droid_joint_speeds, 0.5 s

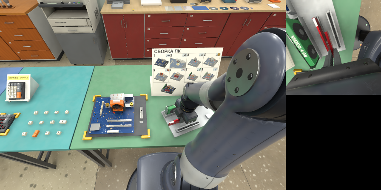R joints 9 15 124 -1 42 64, 320 -43 91, 0 -1 -100, -95 -31 0, 6. Torso joints 510. Base. Head 0 52. Camera 15 153 688, 62 0 -79, 0 -100 0

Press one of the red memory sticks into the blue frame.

[-0.83, 0.00, -0.14, 0.00, 0.14, 1.02, 1.00, 0.000, 0.000, 0.000, 0.000, 0.00, 0.00]
